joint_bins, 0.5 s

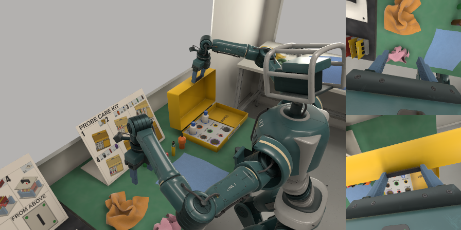R joints 117 34 -105 66 -76 91 -151, 592 -257 1079, 18 -2 -98, 1 -100 2, 80. L joints 128 80 -106 102 -79 110 -157, 380 441 1048, 1 1 -100, 0 -100 -1, 69. Torso joints 331. Base. Camera -109 932 1753, 49 -67 -56, -81 -59 0

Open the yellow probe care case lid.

124 120 129 111 128 128 120 179 128 128 128 128 128 128 128 161 128 128 128 128
